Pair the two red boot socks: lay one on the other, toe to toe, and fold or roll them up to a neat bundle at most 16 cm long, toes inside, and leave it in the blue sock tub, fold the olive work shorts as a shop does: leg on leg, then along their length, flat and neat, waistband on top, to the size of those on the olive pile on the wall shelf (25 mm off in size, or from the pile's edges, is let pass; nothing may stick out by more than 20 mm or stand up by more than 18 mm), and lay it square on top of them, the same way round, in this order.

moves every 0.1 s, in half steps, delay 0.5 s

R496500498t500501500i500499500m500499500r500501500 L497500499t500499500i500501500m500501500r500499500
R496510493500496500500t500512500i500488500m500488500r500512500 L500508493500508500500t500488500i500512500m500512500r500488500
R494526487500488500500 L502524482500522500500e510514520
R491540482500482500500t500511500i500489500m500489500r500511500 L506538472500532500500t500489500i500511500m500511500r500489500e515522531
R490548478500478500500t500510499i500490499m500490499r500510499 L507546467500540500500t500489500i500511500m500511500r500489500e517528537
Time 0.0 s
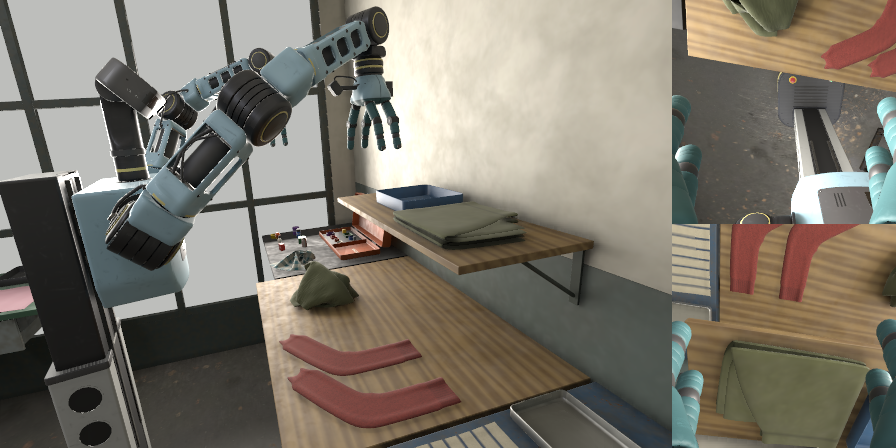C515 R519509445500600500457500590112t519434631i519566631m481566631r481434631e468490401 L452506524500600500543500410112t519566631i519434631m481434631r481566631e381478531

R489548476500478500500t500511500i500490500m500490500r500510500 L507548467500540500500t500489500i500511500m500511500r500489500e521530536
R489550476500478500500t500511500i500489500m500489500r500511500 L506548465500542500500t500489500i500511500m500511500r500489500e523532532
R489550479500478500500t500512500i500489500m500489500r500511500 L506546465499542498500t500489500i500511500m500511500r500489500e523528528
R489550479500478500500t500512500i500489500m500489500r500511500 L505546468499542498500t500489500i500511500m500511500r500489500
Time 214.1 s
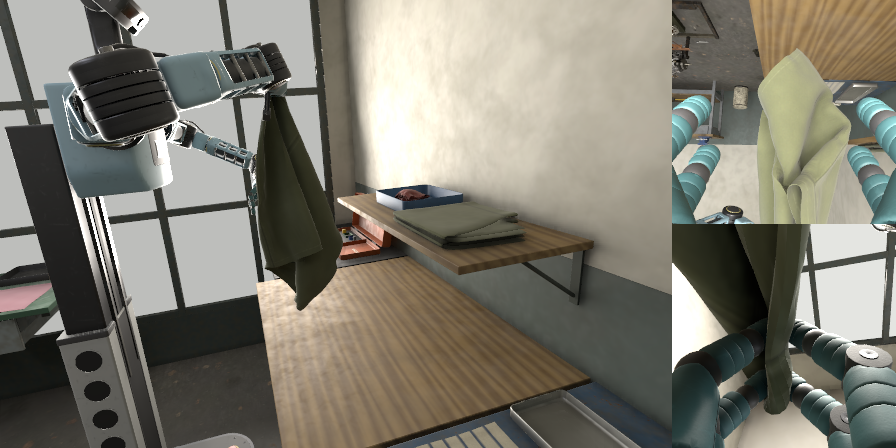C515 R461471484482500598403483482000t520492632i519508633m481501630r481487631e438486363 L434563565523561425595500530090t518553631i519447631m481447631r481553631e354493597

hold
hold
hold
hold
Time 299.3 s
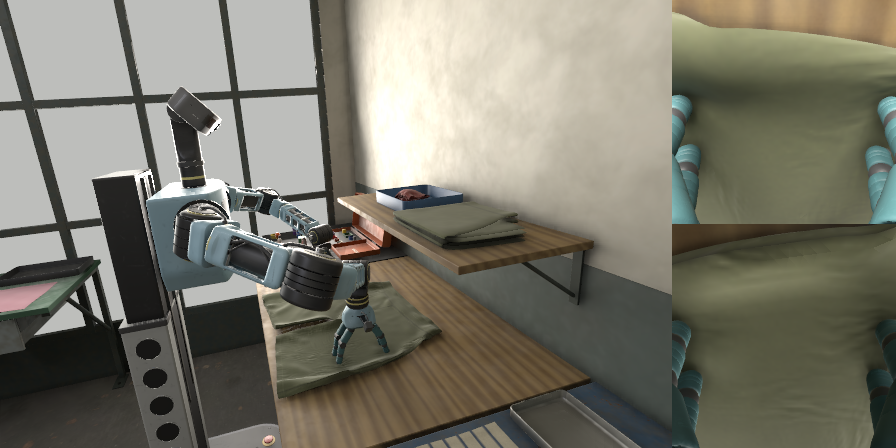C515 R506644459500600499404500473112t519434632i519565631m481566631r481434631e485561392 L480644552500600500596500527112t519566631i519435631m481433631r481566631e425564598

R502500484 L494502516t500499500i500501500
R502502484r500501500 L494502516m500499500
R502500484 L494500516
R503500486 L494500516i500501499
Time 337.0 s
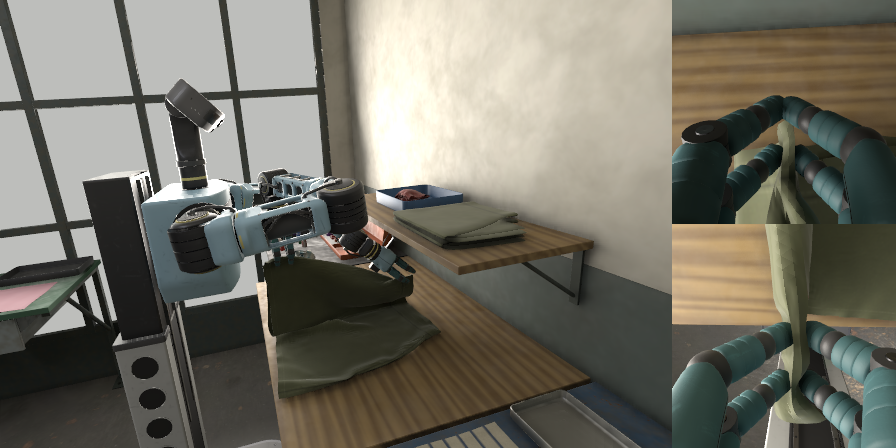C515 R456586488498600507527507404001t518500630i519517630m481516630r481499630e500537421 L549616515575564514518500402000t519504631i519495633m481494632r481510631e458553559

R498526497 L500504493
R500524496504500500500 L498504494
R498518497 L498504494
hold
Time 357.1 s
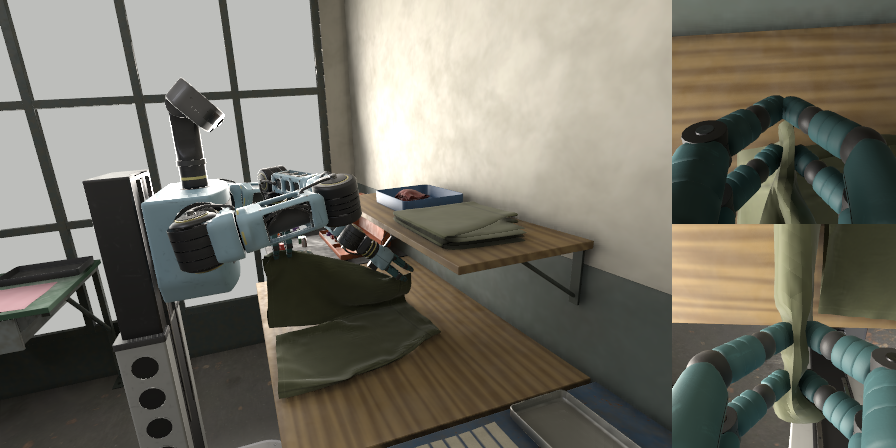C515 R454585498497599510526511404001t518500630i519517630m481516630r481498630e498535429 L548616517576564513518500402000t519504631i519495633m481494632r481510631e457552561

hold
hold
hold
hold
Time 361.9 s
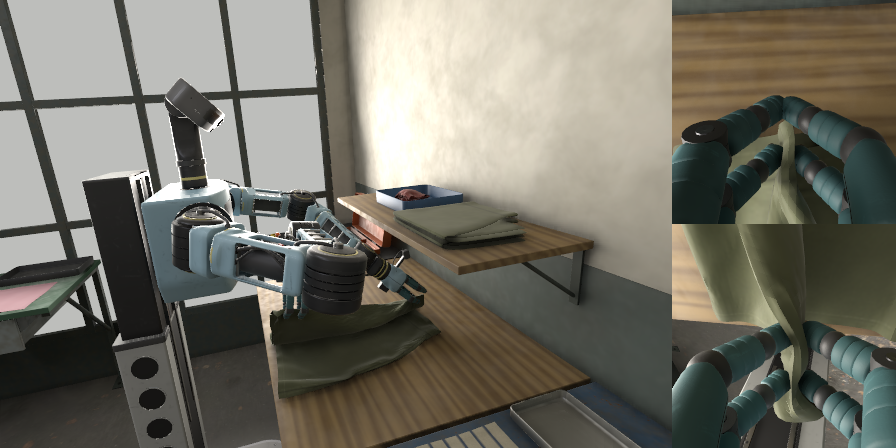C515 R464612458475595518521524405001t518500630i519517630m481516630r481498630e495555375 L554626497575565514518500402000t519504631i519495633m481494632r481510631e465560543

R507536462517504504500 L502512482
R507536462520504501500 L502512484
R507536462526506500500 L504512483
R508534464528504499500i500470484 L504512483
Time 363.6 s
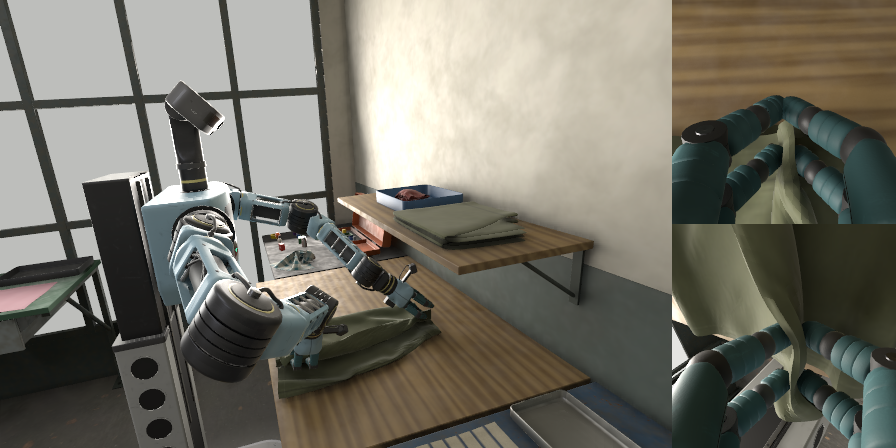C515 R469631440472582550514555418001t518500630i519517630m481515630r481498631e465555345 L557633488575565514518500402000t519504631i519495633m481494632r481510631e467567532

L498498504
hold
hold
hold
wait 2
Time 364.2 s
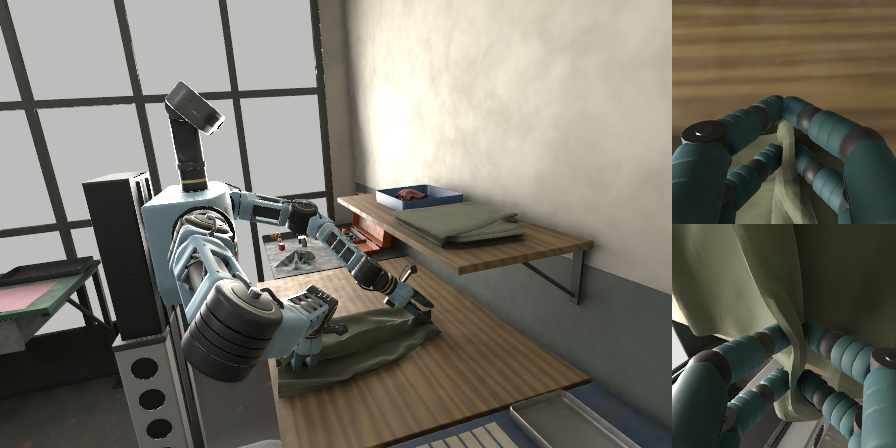C515 R469631440472582550514555418001t518500630i519517630m481515630r481498631e465556345 L557633488575565514518500402000t519504631i519495633m481494632r481510631e467567532

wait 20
R498504494509502499500 L499502498
R500510488518502498500 L500504496
R501514483524504496500 L500506493
R501516483526504495500 L500506493
R502516482526504495500 L500508493
R504516483524504496500 L500508493
R504514483525502498500 L500508493
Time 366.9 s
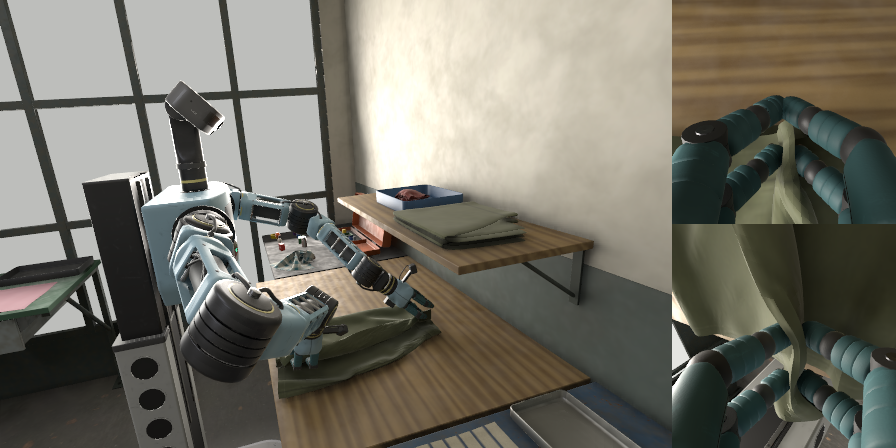C515 R469631440472581552514557419001t518500630i519517630m481515630r481498631e465555345 L557633488575565514518500402000t519504631i519495633m481494632r481510631e467567532

R502514484525502498500 L500508493
R502512484527502497500 L500508493e502500482
R500512486527502497500 L500508493e504496481
R501512487527500497500 L499508491e505494478
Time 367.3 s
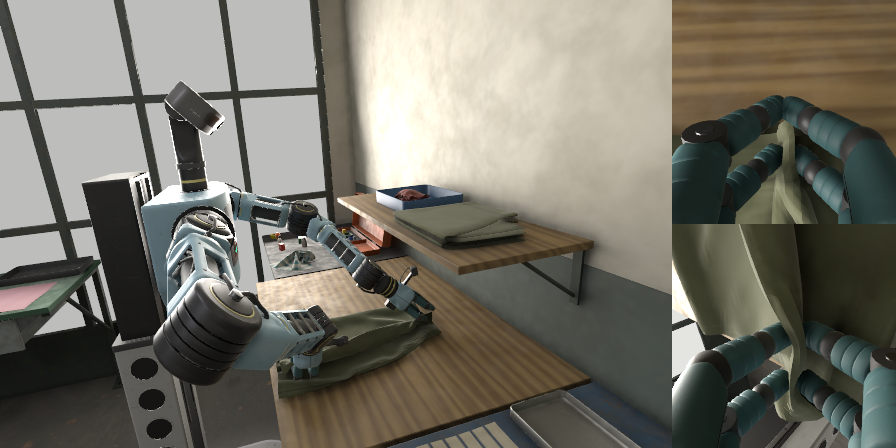C515 R470634437475573564514568428001t518500630i519517630m481515630r481498631e459554342 L557635487575565514518500402000t519504631i519495633m481494632r481510631e467568530

R501510487525500498500 L498508494e506496480
R502506492518500498500
L499502498
hold
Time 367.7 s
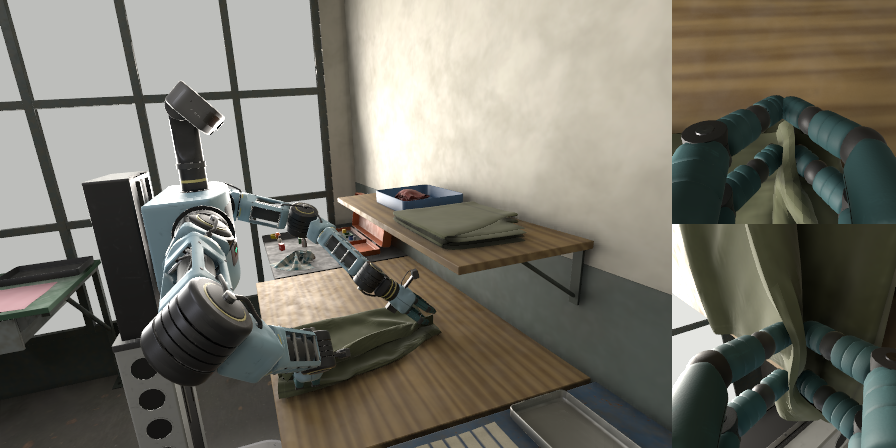C515 R471636435477563574513577438001t518500630i519516630m481515630r481498631e457553341 L557636486575565514518500402000t519504631i519495633m481494632r481510631e467569528

R498500501502500499500
hold
hold
hold
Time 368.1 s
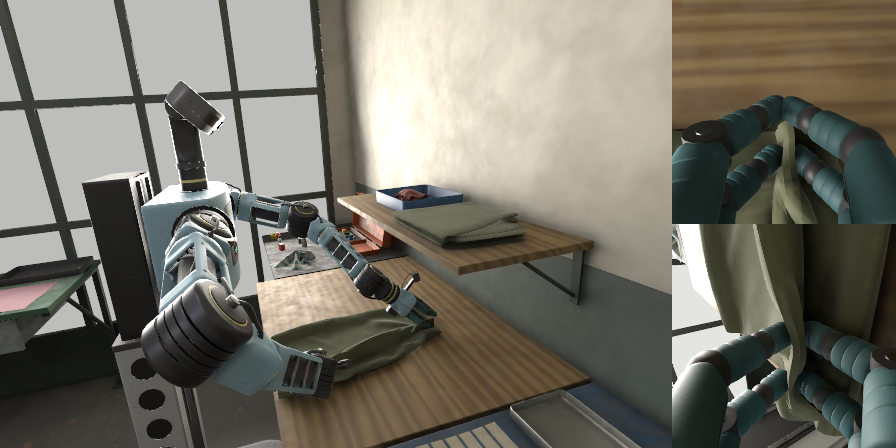C515 R471637433477554581514584448001t518500630i519516630m481515629r481498631e457553341 L558638484575565514518500402000t519504631i519495633m481494632r481510631e468567525

hold
hold
hold
hold
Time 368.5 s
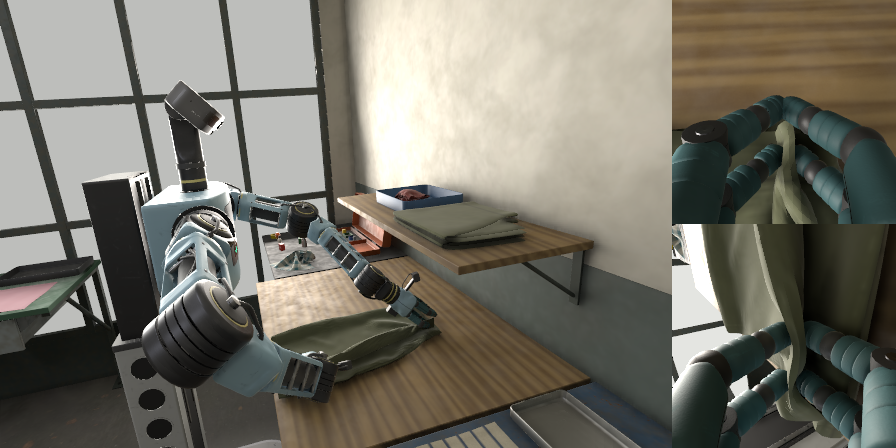C515 R471638433478553582514585449001t518500630i519516630m481515629r481498631e457554341 L558638484575565514518500402000t519504631i519495633m481494632r481510631e468567525

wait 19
R496498505 L498498504
R495500508 L496500505
R495500510 L497500507501498497500
R495502510 L497500507
R496502512 L497500507
R494502513 L495500508500500500500
R494500513 L495502508
R496500512 L495502508
R497500509
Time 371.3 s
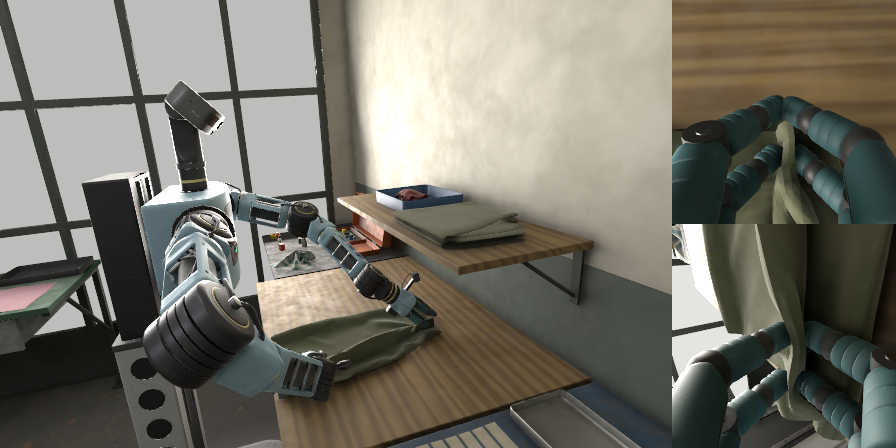C515 R471638433478553582514585449001t518500630i519516630m481515629r481498631e457554341 L558638485575564514518500402000t519504631i519495633m481494632r481510631e468567526

hold
hold
hold
hold
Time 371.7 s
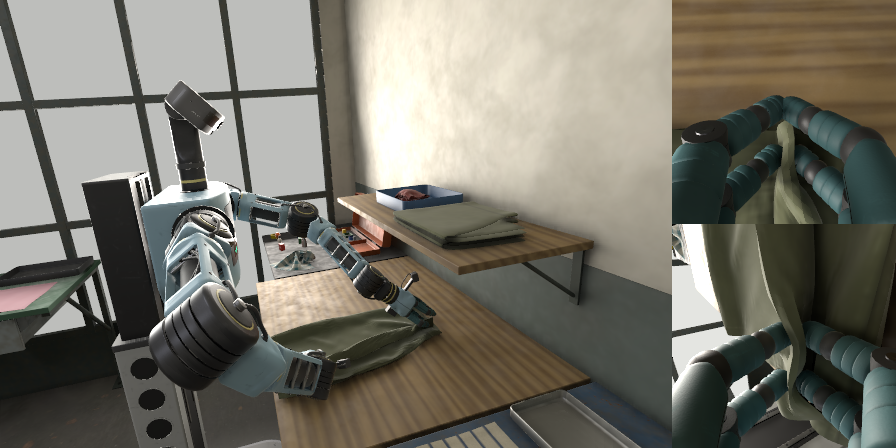C515 R470638435478553582514585449001t518500630i519516630m481515629r481498631e458555342 L557638486576564514519500402000t519504631i519495633m481494632r481510631e468568526

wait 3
R499498498497500499500t501517489i500472486m500473486r500527480 L498496501t500479487i500533476m500532478r500469481
R500496496494500499500t501504495i500483493m500484493r500512491 L499496498t500492494i500517488m500516489r500483491
R500494493492500498500t500487500i500498500m500499500r500491499 L499494498t500509499i500494497m500495497r500502498
R502494492491500497500t500481501i500505502m500506502r500482501 L501494497t500516500i500484499m500486499r500511500
R502494492491500497500t500480501i500508502m500509502r500480500 L501494497i500484500m500485500r500513501
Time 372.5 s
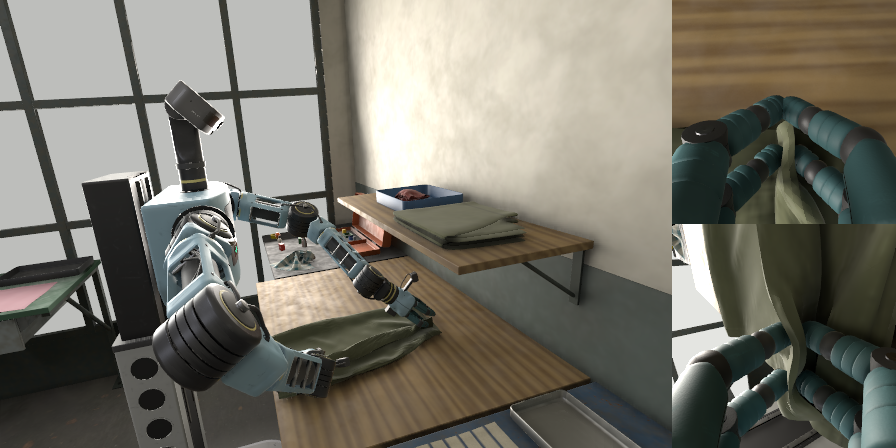C515 R470638436478553582514585449001t518500630i519516630m481515629r481498631e459555342 L557638486575564514518500402000t519504631i519495633m481494632r481510631e468568527

R500496493492500498500t500487501 Lm500485501r500513501
R500496496t500496500i500504501m500504501r500493500 L498496497t500504500m500494500r500505500
Ri500501500r500499500 Lm500499500r500501500
hold
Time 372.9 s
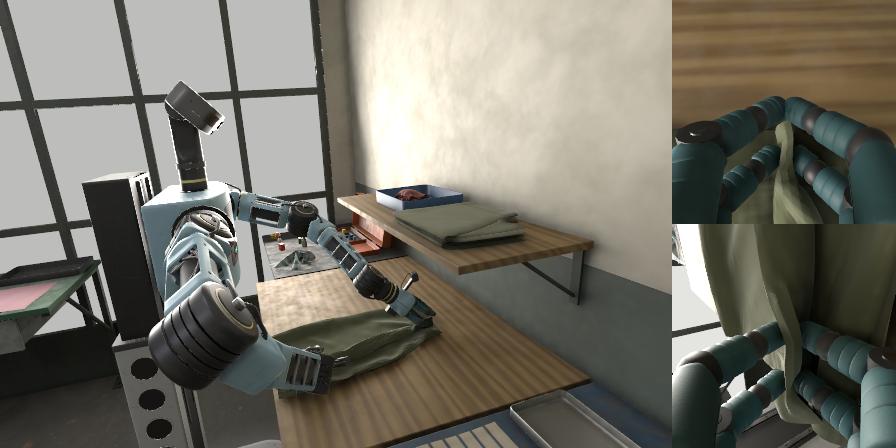C515 R471638435478556580515583446004t518493630i519513629m481513629r481494630e458555342 L557638486575564514518500402000t519508630i519494631m481491631r481510630e468567527

hold
hold
hold
hold
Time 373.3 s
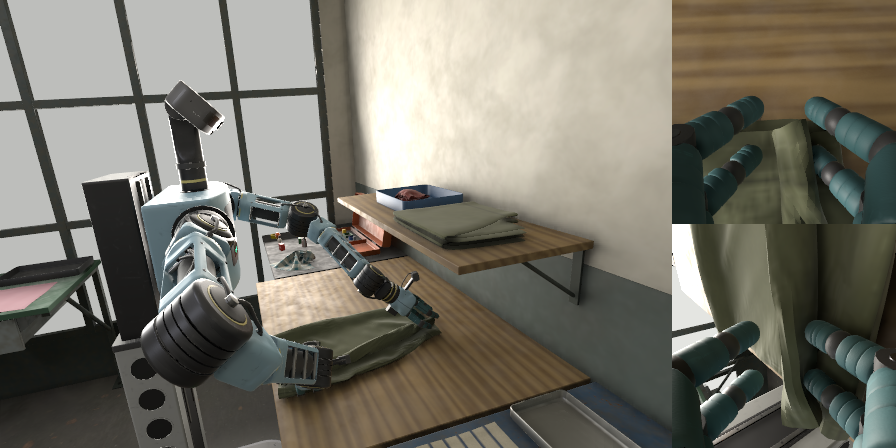C515 R471637434479559578515581443027t518478631i519521631m481522631r481477631e457553341 L558637485576564514518500402025t519521631i519479631m481477631r481522631e468567526

hold
R499500498499498498500
R501502490493498497500 L500498496
R504502481485498495500 L501498487
R504504473481500493500 L502498482
R506506470478500493500 L503498479
R505506468478500493500 L503498479
R506506470478500495500 L503498479498500501500
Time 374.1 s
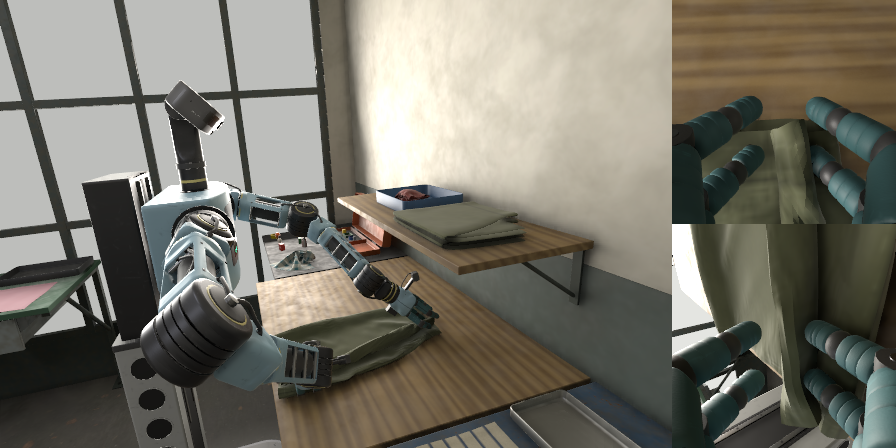C515 R471637434478559578516581443026t518479631i519521631m481522631r481479631e457553341 L558637485576564514518500402026t519521631i519479631m481479631r481521631e468567526

R507504467481500496500 L503498479498504501500
R508502468483500496500 L501498480500506500500
R507502467488500496500 L501498480500510500500
R507500467488500496500 L501496480500512500500
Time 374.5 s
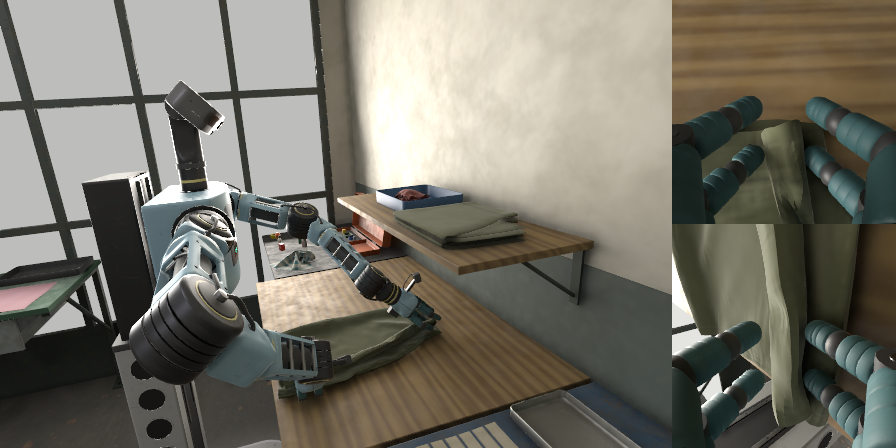C515 R472638429480567571519574435026t518479631i519521631m481522631r481479631e454551340 L558637482575564514518500402026t519521631i519479631m481479631r481521631e468568523

R507500467491500497500 L501496480500514500500
R507500467491500497500 L501496480500516500500
R508500468491500497500 L501498480499516498500
R506500470491500497500 L502498482499516498500
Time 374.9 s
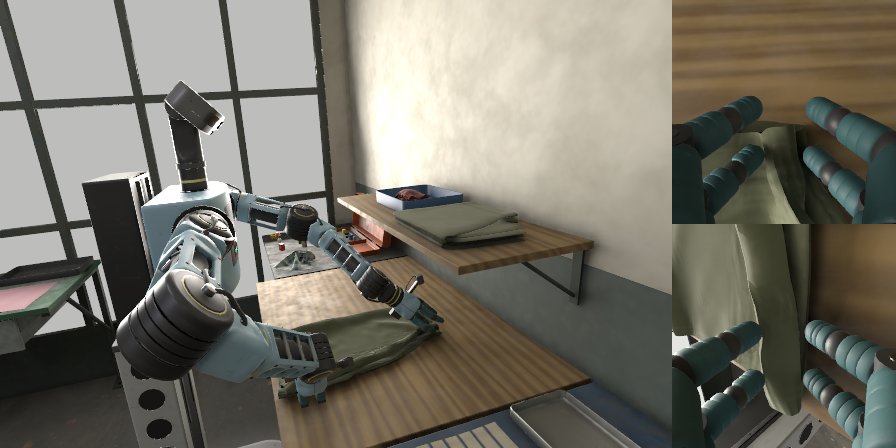C515 R474639424482575564520566428026t518479631i519521631m481521631r481479631e452549339 L559637479575564513516500401026t519521631i519479631m481479631r481521631e468568520

R503500479 L501498487
L500498493500506500500
hold
hold
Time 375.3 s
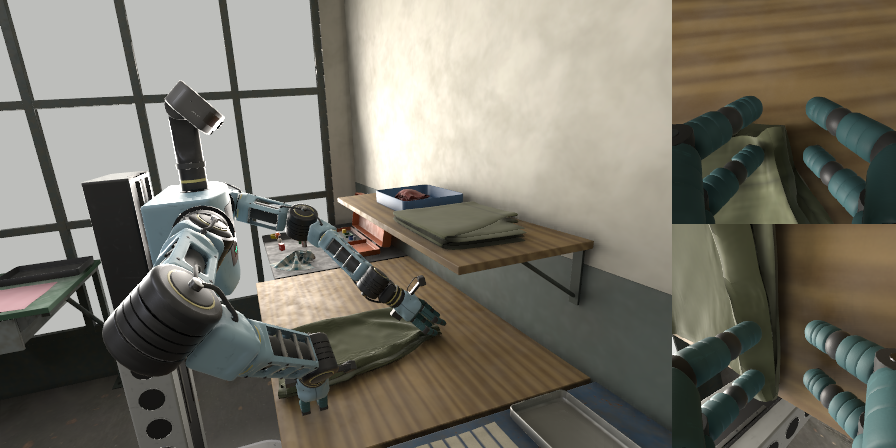C515 R475640418484579559521562424026t518479631i519521631m481521631r481479631e449547339 L560637475576565507509500400026t519521631i519479631m481478631r481521631e468568519

hold
R498498501 L484472501500504500500t500506500i500494500m500494500r500506500
L468446499500506500500t500518500i500482500m500483500r500517500
L450432499498508501500t500529500i500471500m500471500r500529500
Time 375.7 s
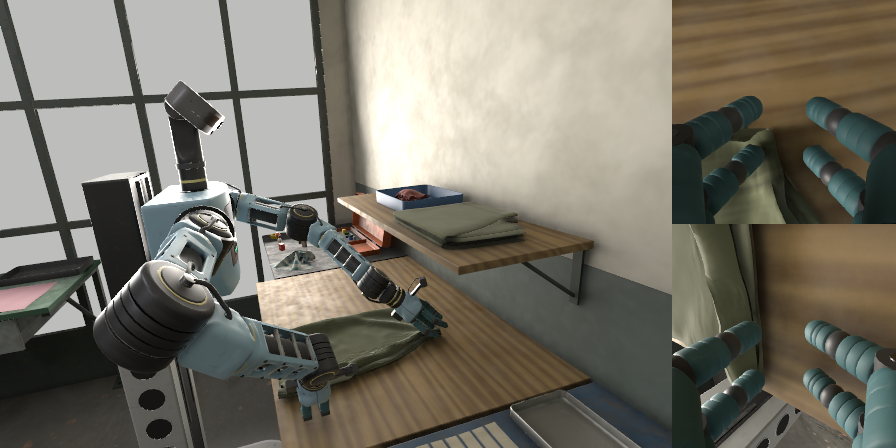C515 R476640414484581557522559422026t518479631i519521631m481521631r481479631e447546338 L561637472577564502503500400026t519521631i519479631m481478631r481521631e468568519

L437434498497506502500t500536500i500463500m500463500r500537500
L427440497496504505500t500528500r500529500
L422444498496502505500i500479499m500479499r500521499
L421446499497500507500t500508499
L421448499495500508500e496460541
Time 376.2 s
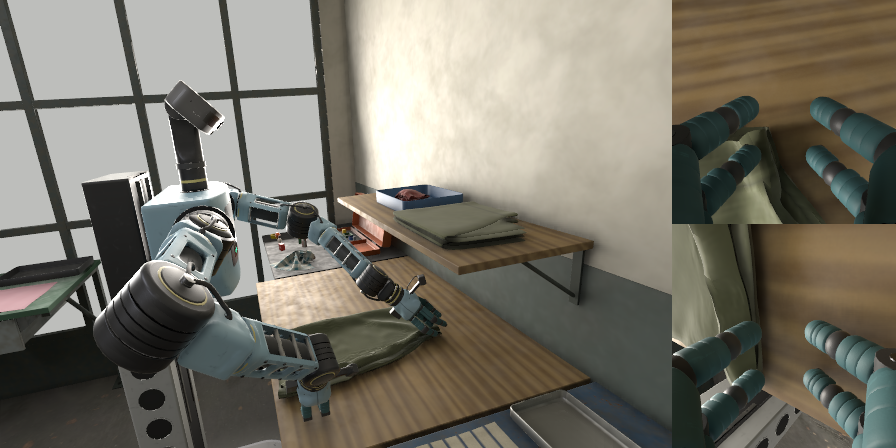C515 R476640414484581557522559422026t518479631i519521631m481521631r481479631e447546338 L559634472576564501501500400037t519527631i519474631m481474631r481526631e469566522

Re499506498 L420448497495500508500
L420448497495500508500
L420448497497500507500
L421446499497500507500
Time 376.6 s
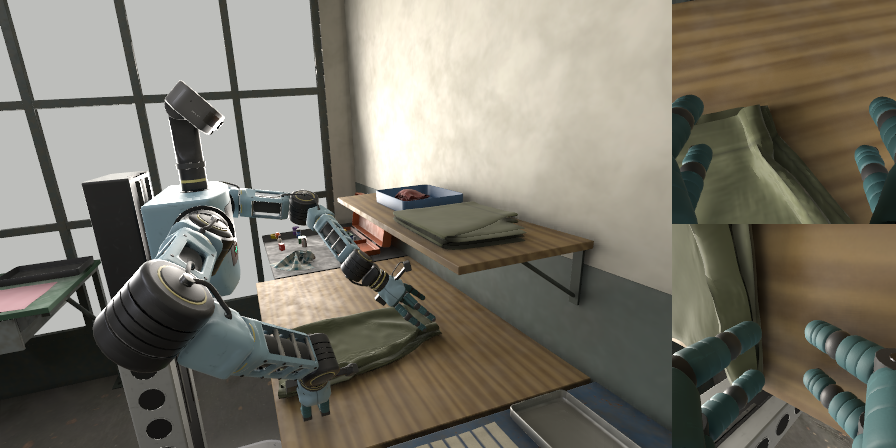C515 R476640414484581557522559422026t518479631i519521631m481521631r481479631e447546338 L548624471575566498498498400108t519563632i519439632m481439632r481561632e469558533

L427442502495498508500
L438434504493496507500
L448424505491492508500
L454418506491490508500
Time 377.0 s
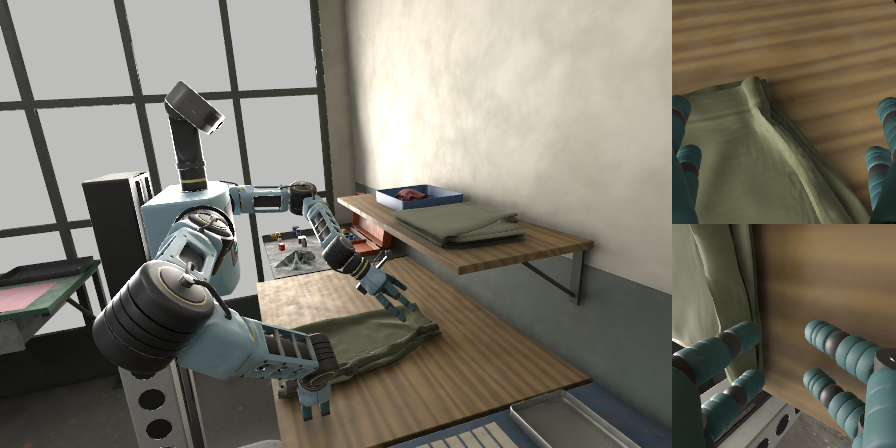C515 R476640414484581557522559422026t518479631i519521631m481521631r481479631e447546338 L535616471573568496498496400112t519566631i519434631m481434631r481566631e468552540

L457414507489490509500
L458414508489490509500e487458520
L460414509488490508500e486456519
L460414509490490507500
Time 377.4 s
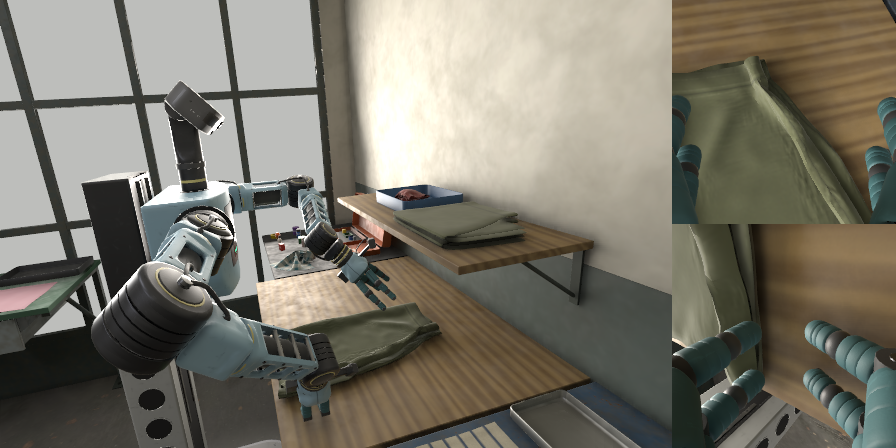C515 R476640414484581557522559422026t518479631i519521631m481521631r481479631e447546338 L524606471570571494499493400112t519566631i519434631m481434631r481566631e466547545

L459414507490490507500
L461418506491490508500
L470440505
hold
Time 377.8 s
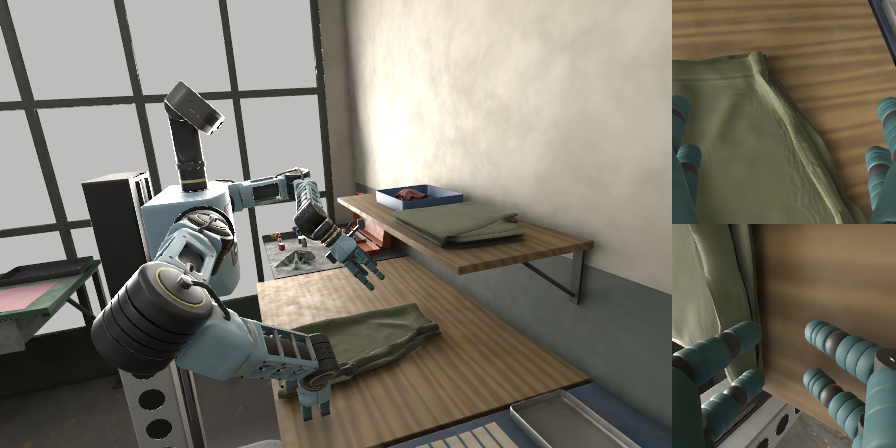C515 R476640414484581557522559422026t518479631i519521631m481521631r481479631e447546338 L517593471567574493505487401112t519566631i519434631m481434631r481566631e464541549

L492488503498498501500
hold
hold
hold
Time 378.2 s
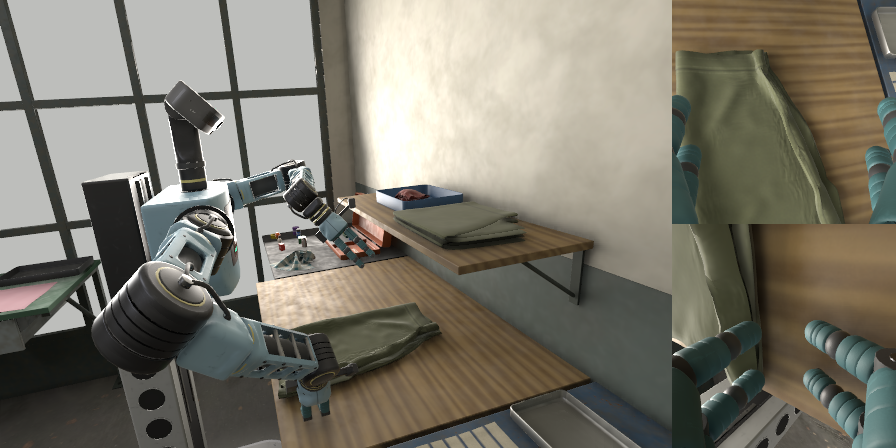C515 R476640414484581557522559422026t518479631i519521631m481521631r481479631e447546338 L510579472565576493511481402112t519566631i519434631m481434631r481566631e462535552

hold
hold
hold
hold
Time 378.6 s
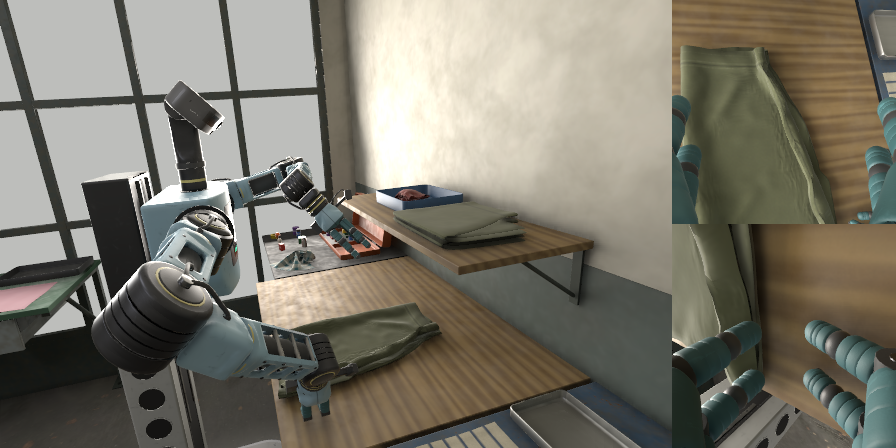C515 R476640414484581557522559422026t518479631i519521631m481521631r481479631e447546338 L508575473564577493513480403112t519566631i519434631m481434631r481566631e461533552

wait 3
R498500504
R497500507 B500497500
R496500512 B500495500
R495498518 B500492500
R493498522 B500490500
R491498530 B500487500
R488500534 B500486500
R488500536 B500484500
R487498539 B500484500
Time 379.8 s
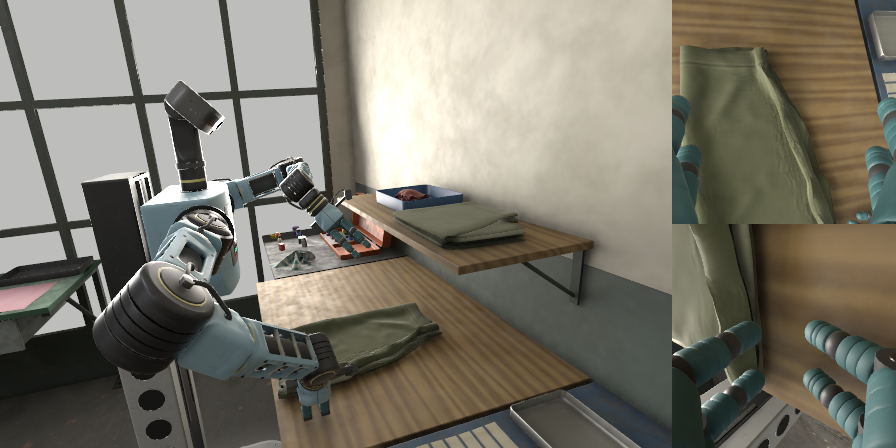C515 R476640414484581557522559422026t518479631i519521631m481521631r481479631e448546337 L509575472564577493513480403112t519566631i519434631m481434631r481566631e461533551

R487498539 B500484500
R489498538 B500485500
R488498536 B500485500
R488498534 B500487500
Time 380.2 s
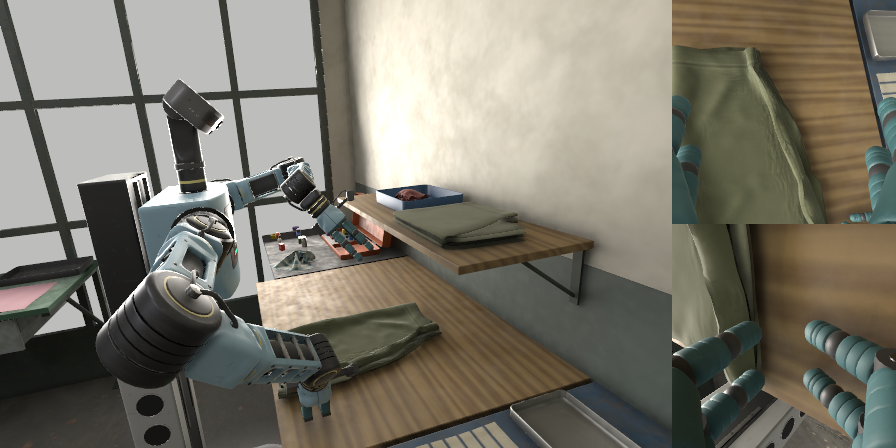C515 R476640414484581557522559422026t518479631i519521631m481521631r481479631e451548333 L510575467564577493513480403112t519566631i519434631m481434631r481566631e463533547

R490498528 B500489500
R492500524 B500491500
R493498519 B500493500
R494498513
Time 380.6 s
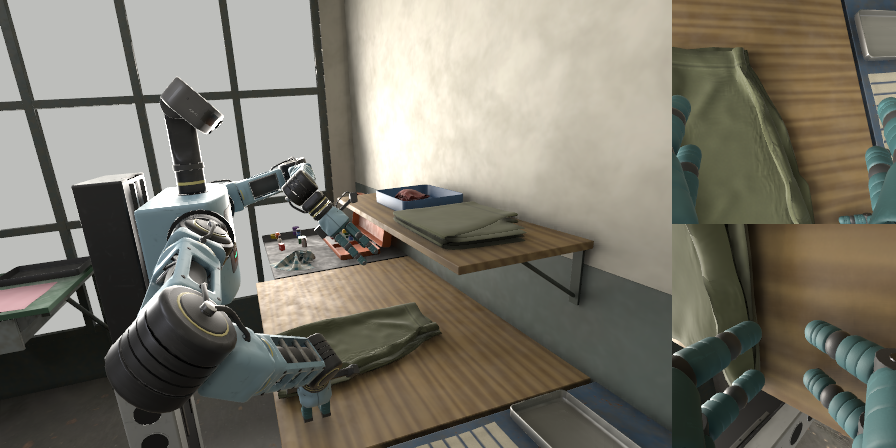C515 R477640414484581557522559422026t518479631i519521631m481521631r481479631e457550328 L512575461564577493513480403112t519566631i519434631m481434631r481566631e464533540

hold
hold
hold
hold
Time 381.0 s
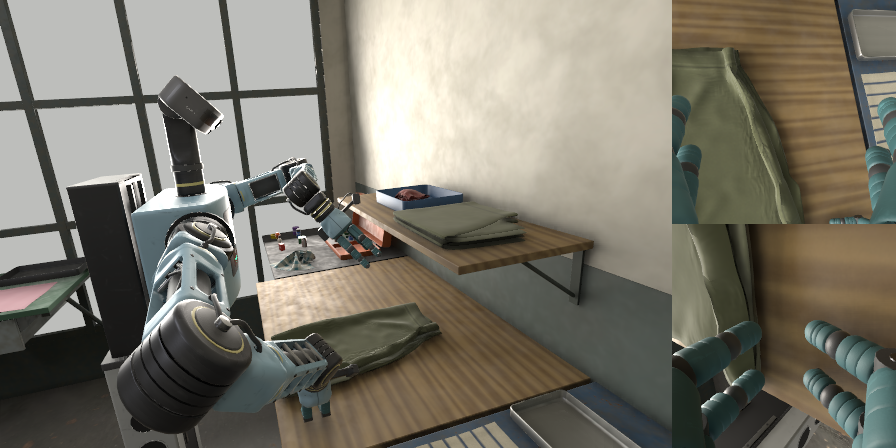C515 R476640414484581557522559422026t518479631i519521631m481521631r481479631e461552324 L513575456564577493513480403112t519566631i519434631m481434631r481566631e466533536

hold
R503488505492506503500t500489500i500512500m500511499r500489500 L498516508502502499500t500489500i500511500m500511500r500489500
R509476511483514504500t500477500i500523500m500523499r500477500 L499534517502504496500t500488500i500512500m500512500r500488500
R515466516477520505500t500467500i500534500m500534500r500466500 L500550526504504495500t500489500r500489500
